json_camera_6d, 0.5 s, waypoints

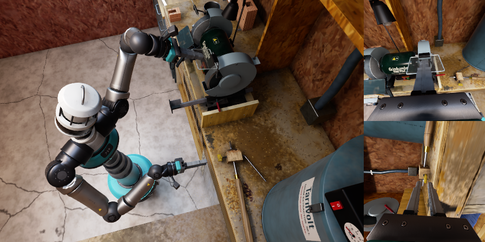R 104 196 1085, 97 -16 18, -9 46 88, 18. L 65 -238 844, 85 4 52, 23 87 -44, 0. Camera 1103, -4 -44 -90
{"right": {"position": [0.104, 0.196, 1.085], "rotation": [0.224, 0.873, -0.433, -0.088, 0.461, 0.883], "gripper": 0.018}, "left": {"position": [0.065, -0.238, 0.844], "rotation": [0.469, -0.489, -0.736, 0.225, 0.872, -0.435], "gripper": 0.000}}

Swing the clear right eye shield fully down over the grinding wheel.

{"right": {"position": [0.104, 0.196, 1.085], "rotation": [0.224, 0.873, -0.433, -0.088, 0.461, 0.883], "gripper": 0.018}, "left": {"position": [0.067, -0.220, 0.881], "rotation": [0.512, -0.487, -0.707, 0.225, 0.871, -0.436], "gripper": 0.000}}
